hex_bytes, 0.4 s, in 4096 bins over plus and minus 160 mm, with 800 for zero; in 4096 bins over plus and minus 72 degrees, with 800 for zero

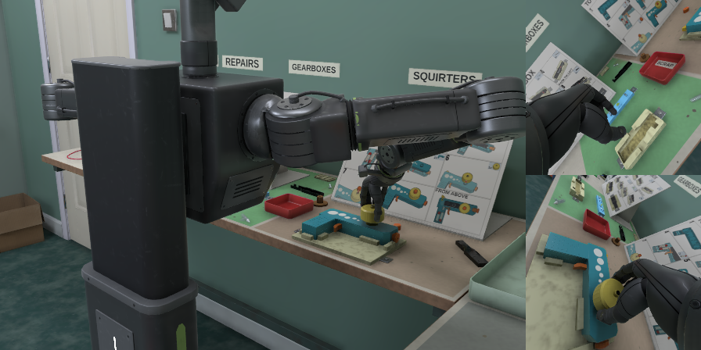R 252 450 1191, 0 100 0, -20 0 98, 50, tips 13 8 105, 18 71 106, 3 71 106, -11 69 102, -23 68 93. L -128 386 1462, 0 100 0, -84 0 -55, 13, tips 13 -21 104, 13 -58 105, 6 -36 62, -9 -33 55, -18 -33 50. Base. Camera 1323, 0 29 96, 100 1 0

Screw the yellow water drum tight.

7FE7F680E8008008009A781C9347B07F47887F17FD7DA7EA80081880180481E800800800800800800800D55800800800800800800800800800800800800800800800800800800
